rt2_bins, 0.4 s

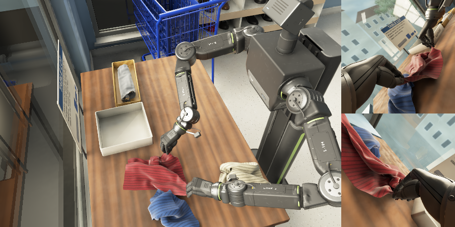R 548 64 857, 20 7 -98, 92 34 21, 0, tips 10 32 106, 15 41 105, 3 41 107, -11 38 102, -23 39 92. L 509 286 906, 41 -29 -86, -71 49 -51, 0, tips 13 -34 104, 17 -41 105, 2 -39 106, -11 -38 103, -24 -40 92. Base. Camera 680 776 1906, -14 -66 -74, -97 25 -3

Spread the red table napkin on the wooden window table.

0 121 115 152 132 117 132 255 128 128 128 128 128 128 128 128 128 128 128 128 128 128 128 126 118 145 128 127 128 255 128 128 128 128 128 128 128 128 128 128 128 128 128 128 128 128 128 128
